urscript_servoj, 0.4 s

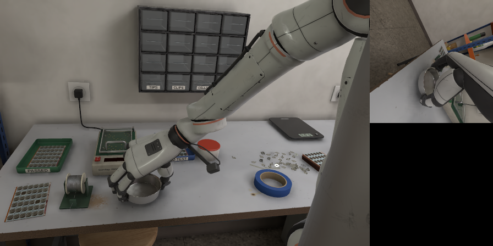R joints -20 1 136 -100 -43 45, 445 273 28, 39 9 -92, -22 97 0, 90, tips 22 9 177, 34 120 178, 9 121 178, -14 60 80, -31 59 72. Torso joints 355. Camera -172 303 515, 89 -20 -41, -19 -98 7
servoj([-0.3552, 0.0207, 2.3664, -1.7449, -0.7430, 0.7838])
rq_move(86)
set_thumb([0.022, 0.009, 0.177])
set_index([0.034, 0.120, 0.178])
set_middle([0.009, 0.121, 0.178])
set_ring([-0.014, 0.060, 0.080])
set_little([-0.031, 0.059, 0.072])
set_torso([0.355])

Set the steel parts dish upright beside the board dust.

servoj([-0.3563, 0.0215, 2.3662, -1.7477, -0.7413, 0.7857])
rq_move(72)
set_thumb([0.022, 0.005, 0.177])
set_index([0.034, 0.124, 0.178])
set_middle([0.009, 0.125, 0.178])
set_ring([-0.014, 0.061, 0.079])
